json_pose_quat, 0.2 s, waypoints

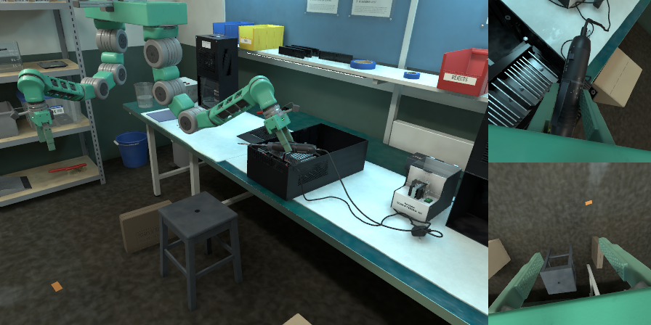R 469 77 898, 0 0 -100, 0 -100 0, 104. L -128 839 939, -13 55 -83, 93 35 9, 37. Base. Camera 799 1557 1454, -62 -65 -44, -72 69 1
{"right": {"position": [0.469, 0.077, 0.898], "rotation": [0.000, -1.000, 0.000, 0.000], "gripper": 0.104}, "left": {"position": [-0.128, 0.839, 0.939], "rotation": [0.215, -0.533, -0.793, -0.202], "gripper": 0.037}, "base": [0.000, 0.000, 0.000]}

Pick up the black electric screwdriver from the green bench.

{"right": {"position": [0.470, 0.078, 0.898]}, "left": {"position": [-0.132, 0.839, 0.931], "rotation": [0.213, -0.536, -0.790, -0.207], "gripper": 0.026}}
